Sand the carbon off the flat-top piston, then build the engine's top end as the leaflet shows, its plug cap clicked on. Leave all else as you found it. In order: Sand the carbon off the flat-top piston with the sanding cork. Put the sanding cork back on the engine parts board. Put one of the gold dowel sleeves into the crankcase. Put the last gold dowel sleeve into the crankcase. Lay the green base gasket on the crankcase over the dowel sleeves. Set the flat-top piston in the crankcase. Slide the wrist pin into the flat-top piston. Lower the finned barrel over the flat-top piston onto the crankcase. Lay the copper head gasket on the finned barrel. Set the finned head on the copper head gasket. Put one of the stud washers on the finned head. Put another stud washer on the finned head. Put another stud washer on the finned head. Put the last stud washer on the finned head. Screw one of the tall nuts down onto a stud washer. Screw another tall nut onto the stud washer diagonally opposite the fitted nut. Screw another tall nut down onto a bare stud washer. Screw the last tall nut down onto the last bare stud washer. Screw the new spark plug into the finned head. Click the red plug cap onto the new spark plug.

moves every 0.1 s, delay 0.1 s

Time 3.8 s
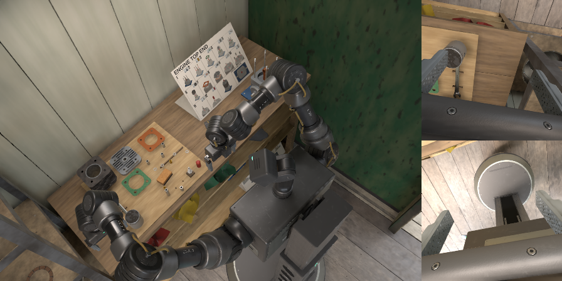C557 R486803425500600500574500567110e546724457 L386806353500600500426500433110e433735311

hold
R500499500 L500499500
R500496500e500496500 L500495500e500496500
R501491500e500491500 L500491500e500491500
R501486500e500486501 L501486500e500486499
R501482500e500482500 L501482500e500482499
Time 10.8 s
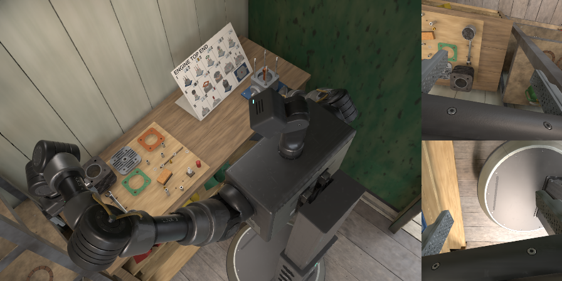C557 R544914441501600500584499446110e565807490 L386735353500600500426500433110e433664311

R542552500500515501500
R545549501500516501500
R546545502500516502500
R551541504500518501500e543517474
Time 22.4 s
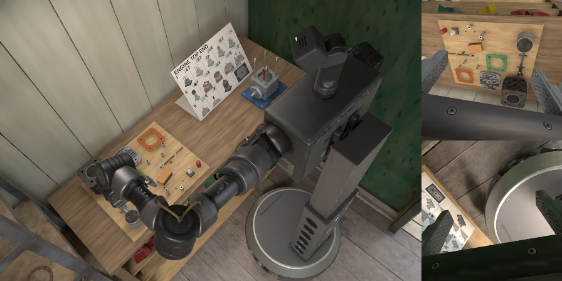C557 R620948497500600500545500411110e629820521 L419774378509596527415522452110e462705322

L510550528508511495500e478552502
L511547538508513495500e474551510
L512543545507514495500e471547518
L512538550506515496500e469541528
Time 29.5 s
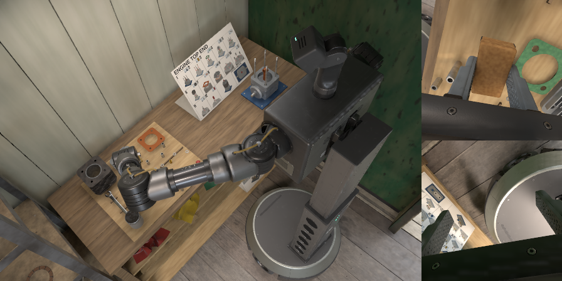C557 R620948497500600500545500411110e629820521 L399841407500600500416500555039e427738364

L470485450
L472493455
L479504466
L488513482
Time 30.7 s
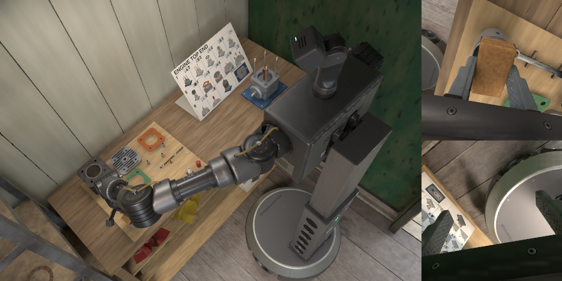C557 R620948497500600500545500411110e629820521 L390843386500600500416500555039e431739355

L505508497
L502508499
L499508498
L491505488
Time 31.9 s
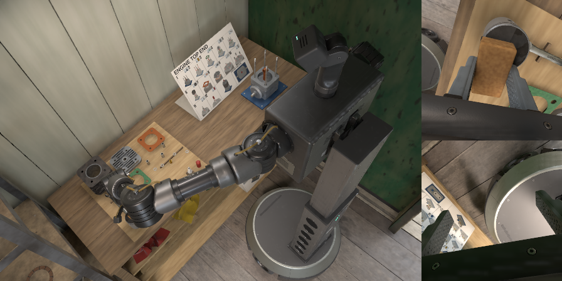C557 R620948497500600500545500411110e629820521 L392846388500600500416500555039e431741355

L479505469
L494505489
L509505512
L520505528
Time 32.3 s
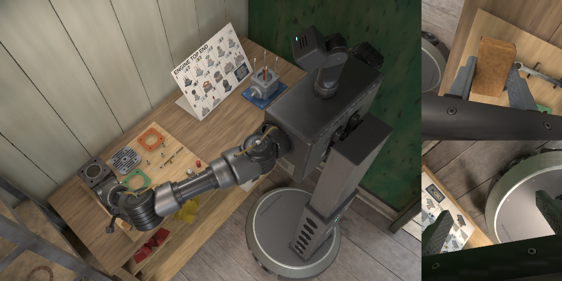C557 R620948497500600500545500411110e629820521 L390846383500600500416500555039e431741354

L520505530
L506505509
L489505485e501499498
L479505469e502499496
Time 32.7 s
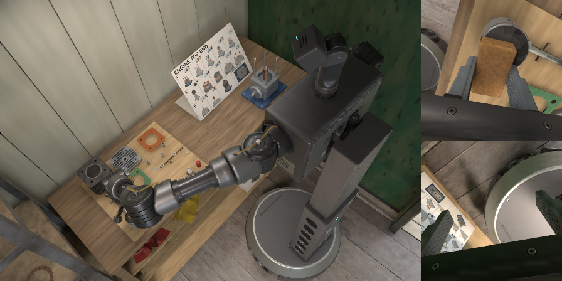C557 R620948497500600500545500411110e629820521 L392846387500600500416500555039e431741355

L479505470
L494505490
L510505513
L520505527
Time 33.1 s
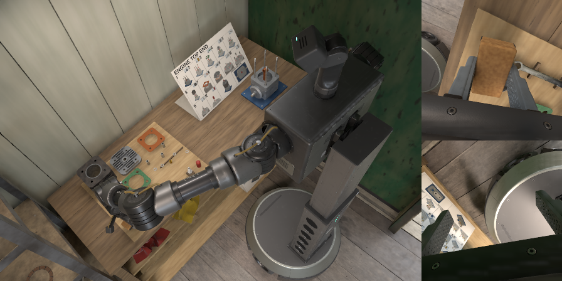C557 R620948497500600500545500411110e629820521 L390846383500600500416500555039e431741354

L520505528
L506505509
L489505486
L479505470
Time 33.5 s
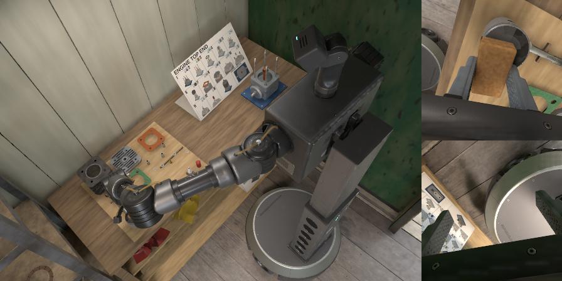C557 R620948497500600500545500411110e629820521 L392846388500600500416500555039e431741355

L479505469
L493505489
L510505513
L521505528e497498506
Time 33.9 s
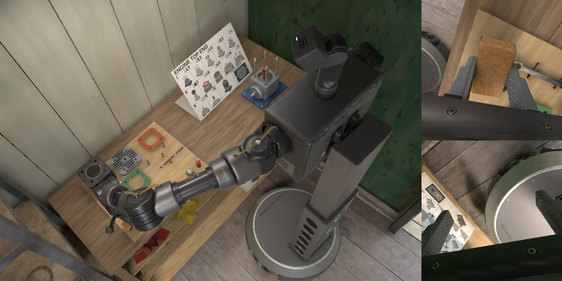C557 R620948497500600500545500411110e629820521 L390846383500600500416500555039e431741354

L520505529
L506505509
L489505486
L479505470
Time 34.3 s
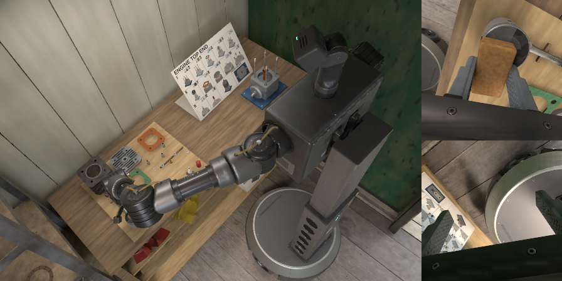C557 R620948497500600500545500411110e629820521 L392846388500600500416500555039e431741355

L479505470
L494505489
L510505513
L521505528
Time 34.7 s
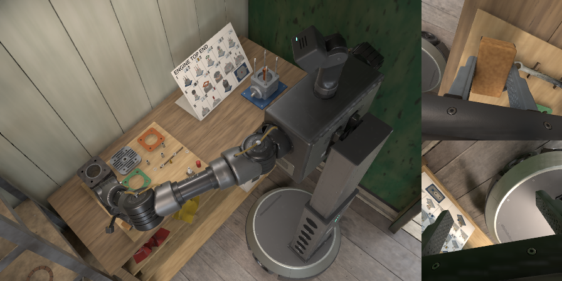C557 R620948497500600500545500411110e629820521 L389846382500600500416500555039e431741354

L520505529
L506505509
L489505485
L479505469
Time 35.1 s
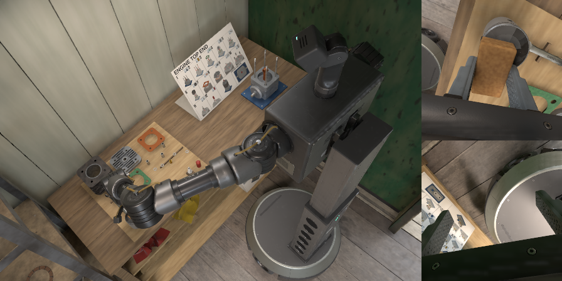C557 R620948497500600500545500411110e629820521 L392846388500600500416500555039e431741355

L479505469
L494505490e500498500
L510505513
L520505528
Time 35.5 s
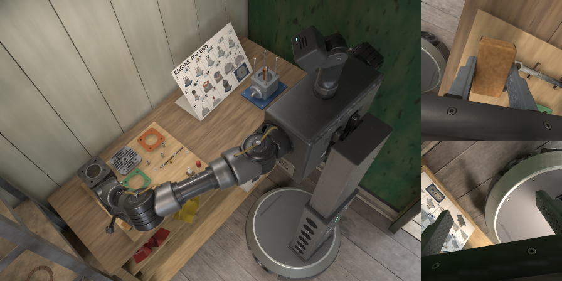C557 R620948497500600500545500411110e629820521 L390846383500600500416500555039e431741354

L520505529
L506505509
L489505485
L479505470
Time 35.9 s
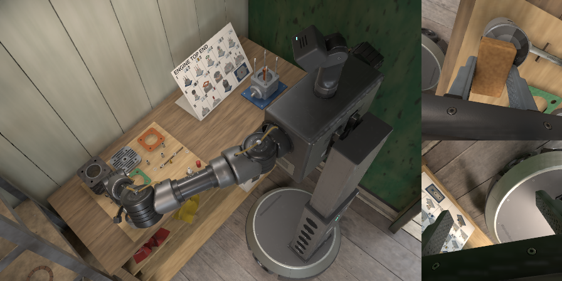C557 R620948497500600500545500411110e629820521 L392846388500600500416500555039e431741355

L479505469
L494505490
L510505513
L520505528
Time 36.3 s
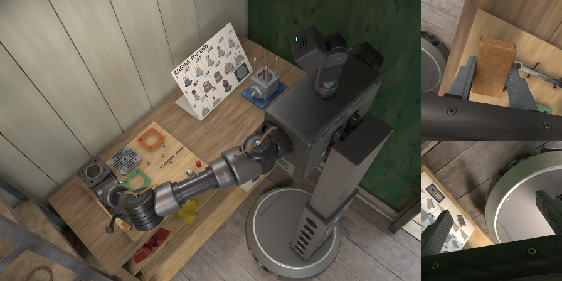C557 R620948497500600500545500411110e629820521 L390846383500600500416500555039e431741354

L519505529
L506505509
L491505487
L488505482
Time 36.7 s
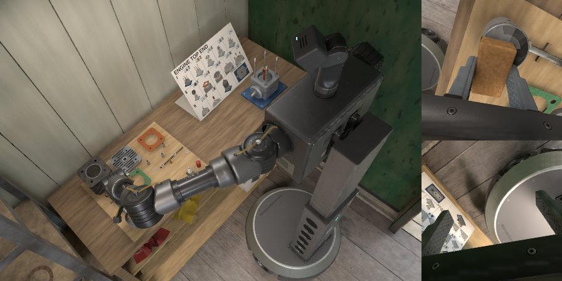C557 R620948497500600500545500411110e629820521 L393846388500600500416500555039e431742355

L493505489
hold
hold
L481505492e495500512
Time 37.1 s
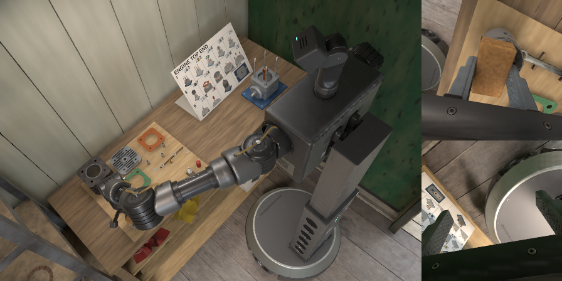C557 R620948497500600500545500411110e629820521 L391846386500600500416500555039e431742355

L467505489
L479505501
L503505518
L518505531
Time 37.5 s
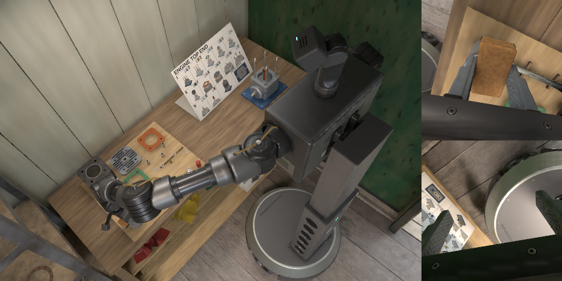C557 R620948497500600500545500411110e628820521 L385846386500600500416501554039e429741360

L519505529
L506505509
L489505486
L478505470
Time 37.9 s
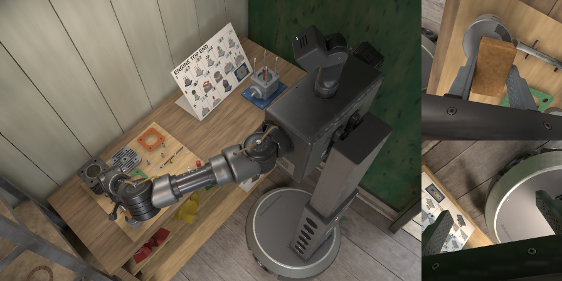C557 R620948497500600500545500411110e629820521 L389846392500600500416501555039e428742361

L478505469
L493505489
L510505513
L520505527
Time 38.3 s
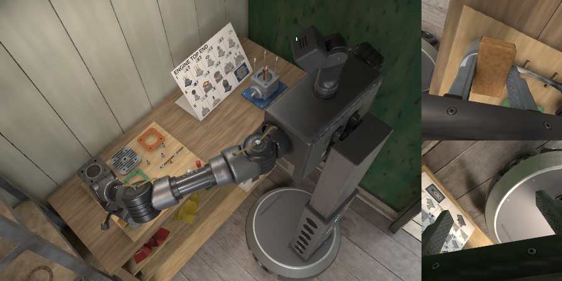C557 R620948497500600500545500411110e629820521 L384846385500600500416501555039e429742360

L520505529
L505505509e500499502
L489505486e500498500
L478505470e501501497
